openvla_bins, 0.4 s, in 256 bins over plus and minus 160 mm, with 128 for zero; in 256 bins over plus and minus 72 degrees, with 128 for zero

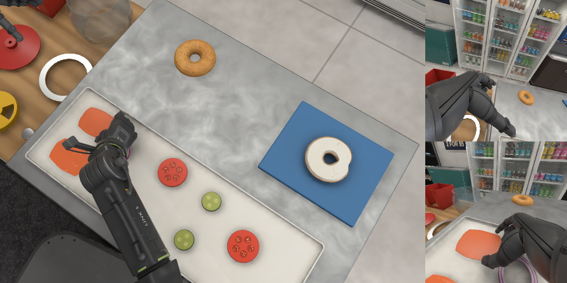R -241 -31 938, -49 -4 87, 57 -77 28, 35, tips 13 7 105, 13 72 105, 5 37 63, -8 34 56, -18 33 50. L -357 -241 786, 76 41 50, -19 88 -43, 81, tips 13 10 103, 18 -89 104, 3 -89 105, -11 -90 102, -24 -88 86. Base. Camera 1765, -1 -35 -94

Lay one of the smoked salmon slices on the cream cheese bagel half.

128 128 130 128 128 128 105 127 129 128 127 126 128 128 128 128 128 128 128 128 128 128 128 128 128 128 128 128 255 128 128 128 128 128 128 128 128 128 128 128 128 128 128 128 128 128 128
